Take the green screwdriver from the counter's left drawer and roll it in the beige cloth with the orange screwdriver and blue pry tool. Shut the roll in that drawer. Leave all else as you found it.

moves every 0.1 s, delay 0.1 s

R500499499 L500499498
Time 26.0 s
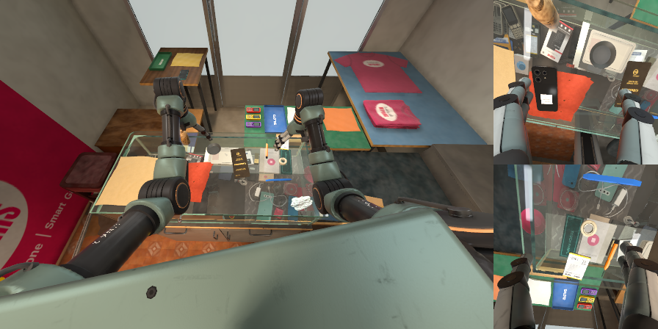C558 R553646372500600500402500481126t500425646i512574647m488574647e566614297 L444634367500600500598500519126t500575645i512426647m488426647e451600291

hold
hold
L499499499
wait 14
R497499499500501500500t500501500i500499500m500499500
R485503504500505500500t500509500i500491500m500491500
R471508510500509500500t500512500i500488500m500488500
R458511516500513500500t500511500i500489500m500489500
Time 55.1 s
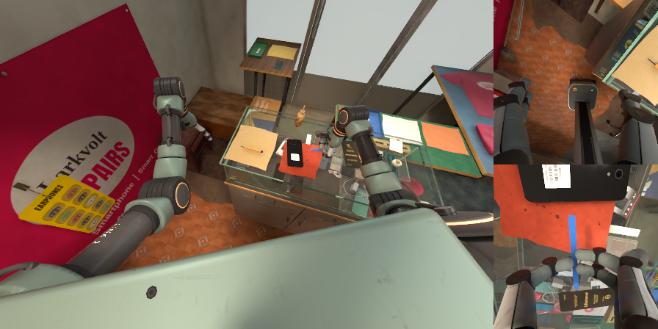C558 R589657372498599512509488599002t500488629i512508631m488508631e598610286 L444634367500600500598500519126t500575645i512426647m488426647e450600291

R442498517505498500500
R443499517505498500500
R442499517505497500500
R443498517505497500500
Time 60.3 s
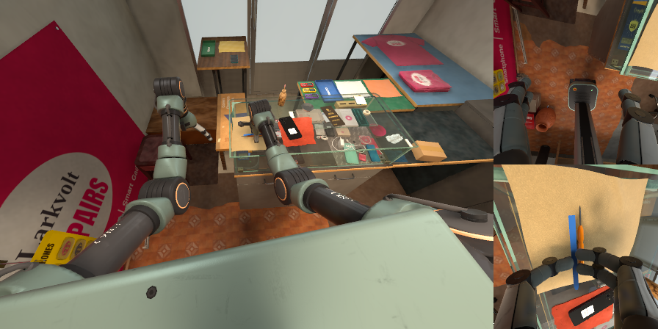C558 R512660399498594534492466594002t500488629i512508631m488508631e536607302 L444634367500600500598500519126t500575645i512426647m488426647e451600291

R498519507501498499500
R499515503t500505497i500497499m500497499
R500509500t500502499i500499500m500499500
R500504499t500499500i500501500m500501500
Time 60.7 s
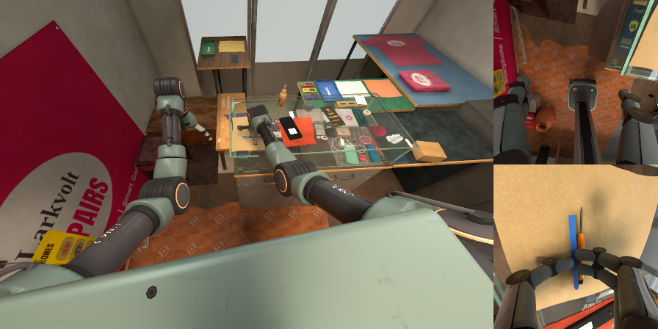C558 R511668402499594534489466593002t500489629i512508631m488508631e537602306 L444634367500600500598500519126t500575645i512426647m488426647e451600291

R500502498t500497500i500502500m500502500
R500499499t500496500i500504500m500504500
R500497498t500495500i500505500m500505500
R500495498t500496500i500508500m500508500
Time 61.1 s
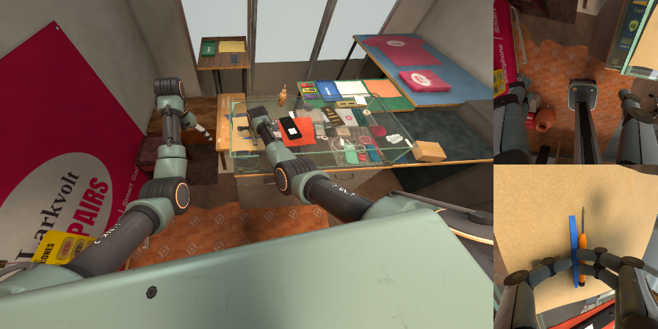C558 R511669403498594535490466593007t500486629i512510631m488510631e537602307 L444634367500600500598500519126t500575645i512426647m488426647e451600291

R500489496i500506500m500506500
R501482494i500504500
R500479493
R500481494
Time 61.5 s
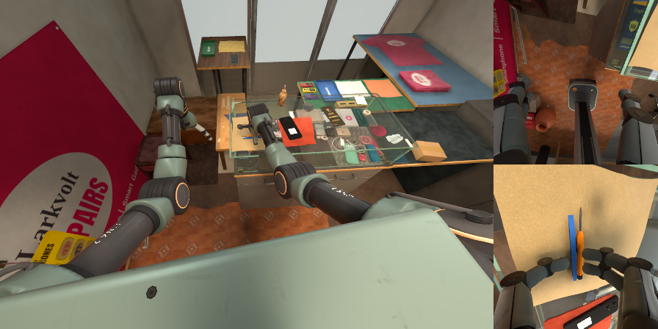C558 R512664401498594535490465593017t500483629i512517631m488517631e536604305 L444634367500600500598500519126t500575645i512426647m488426647e451600291

R500489496
R501495499
hold
hold
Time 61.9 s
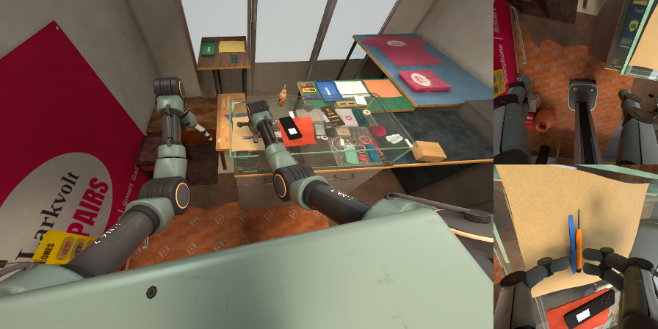C558 R512660401498594535489466593017t500482629i512517631m488517631e536605304 L444634367500600500598500519126t500575645i512426647m488426647e451600291

hold
hold
R499498498
hold
hold
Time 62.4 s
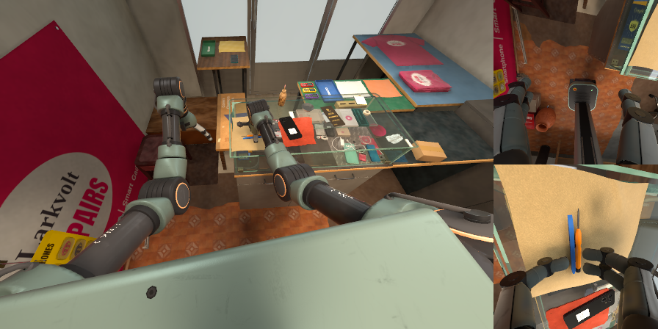C558 R511660401498594534490466593017t500482629i512517631m488517631e536605304 L444634367500600500598500519126t500575645i512426647m488426647e451600291

hold
R505493490500500501500t500496500i500503499m500503499
R511488481500500502500
R517486471500501503500t500497500i500503500
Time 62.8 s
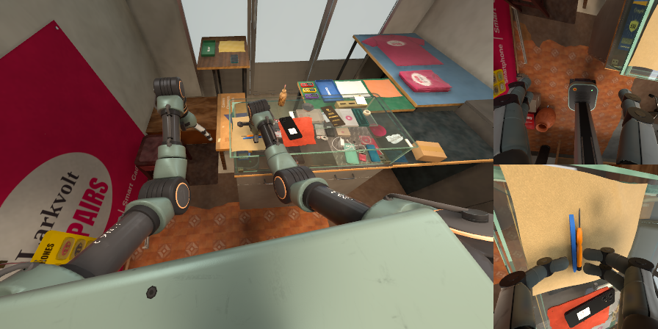C558 R513659398498594534490466593020t500481629i512518630m488518631e536606302 L444634367500600500598500519126t500575645i512426647m488426647e451600290

R520485466502501504500
R523490459504500505500
R525497455506500505500
R527506452508501503500
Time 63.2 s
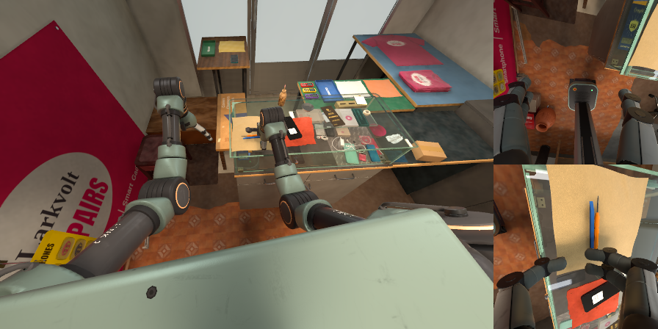C558 R520654386493592537492462592024t500479629i512520631m488520630e541617288 L444634367500600500598500519126t500575645i512426647m488426647e451600291

R527513453510502500500
R527523456511502498500
R526533461510502498500
R524541472508502498500
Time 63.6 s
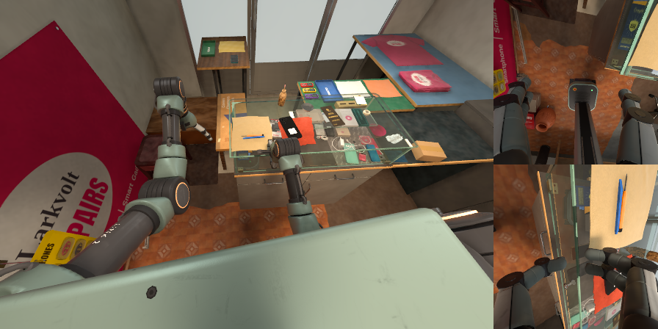C558 R531660367492586550495450586024t500479629i512520631m488520630e549627261 L444634367500600500598500519126t500575645i512426647m488426647e451600291

R524550480507501499500
R521553489506501499500
R520554493505501499500
R516546496504500499500
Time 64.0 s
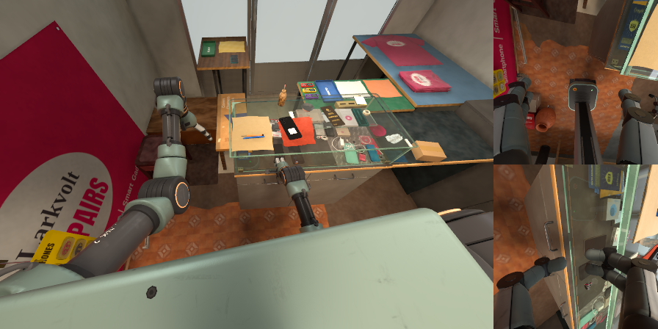C558 R542683359495580559495440580024t500479629i512520631m488520630e559628246 L444634367500600500598500519126t500575645i512426647m488426647e450599292

R513536497503500499500
R507520498502500500500
hold
hold
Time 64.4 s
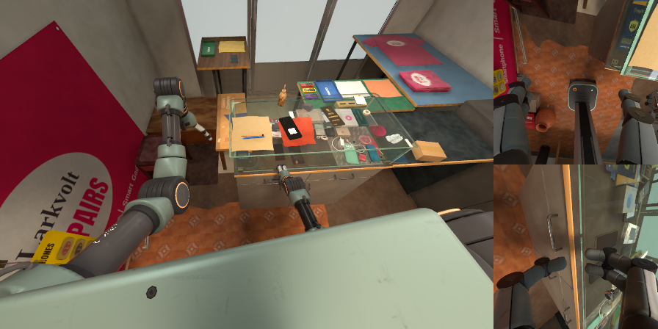C558 R547696358495578563495437578024t500479629i512520631m488520630e563628246 L444634367500600500598500519126t500575645i512426647m488426647e450599291

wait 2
R500499499
hold
R500500500
hold
R499499499
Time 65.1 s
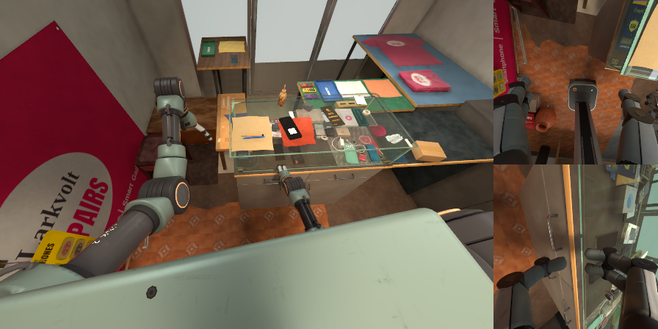C558 R547696358495578562495437578024t500479629i512520631m488520630e563628246 L444634367500600500598500519126t500575645i512426647m488426647e451599291

hold
hold
R500501499 L500501498
R500506499e499506501 L500506498e499505501
R500512499e499514501 L500512499e499513501
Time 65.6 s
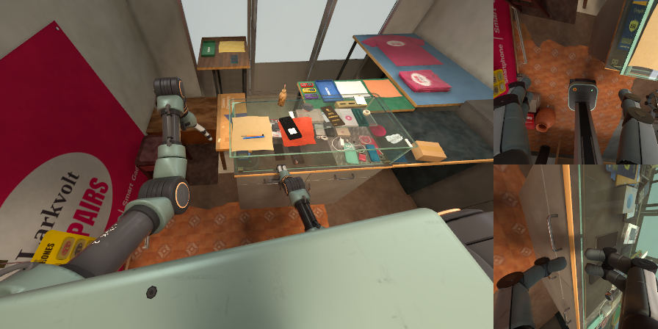C558 R546696358495578562495437578024t500479629i512520631m488520630e563628246 L444634367500600500598500519126t500575645i512426647m488426647e451600291

R500518499e499521501 L499519499e499519501
R500524500e499522502 L499524499e499522501
R500526499e499522503 L500526499e499522500
R500522499e499521502 L500522499e499520500
